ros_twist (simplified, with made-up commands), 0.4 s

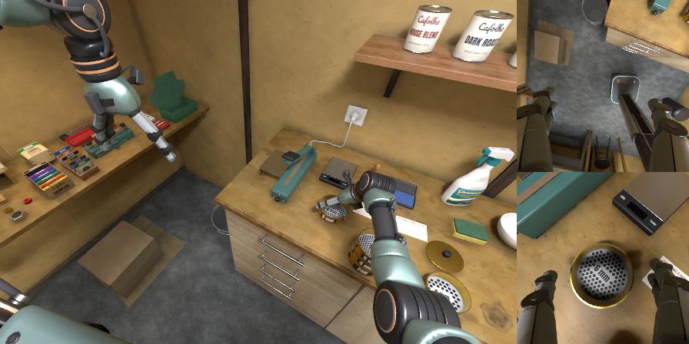R 706 -104 72, 39 25 -88, 54 -84 0, 126, tips 0 -76 146, 12 74 147, -12 74 147. L 409 360 448, 0 0 -100, 0 -100 0, 126, tips 0 75 145, 12 -74 147, -12 -74 147. Base. Camera 132 24 742, 68 20 -71, 28 -96 0

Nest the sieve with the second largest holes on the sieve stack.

right_twist: {linear: {x: -0.001, y: 0.000, z: -0.092}, angular: {x: 0.00, y: 0.00, z: 0.00}}
right_gripper: {position: 0.102}
right_thumb: {thumb_x: 0.000, thumb_y: 0.034, thumb_z: -0.001}
right_index: {index_x: 0.000, index_y: -0.039, index_z: -0.001}
right_middle: {middle_x: 0.000, middle_y: -0.039, middle_z: -0.001}
left_twist: {linear: {x: 0.001, y: 0.000, z: 0.000}, angular: {x: 0.00, y: 0.00, z: 0.00}}
left_gripper: {position: 0.126}
left_thumb: {thumb_x: 0.000, thumb_y: 0.000, thumb_z: 0.000}
left_index: {index_x: 0.000, index_y: 0.000, index_z: 0.000}
left_middle: {middle_x: 0.000, middle_y: 0.000, middle_z: 0.000}
cmd_vel: {linear: {x: 0.000, y: 0.000}, angular: {z: 0.000}}
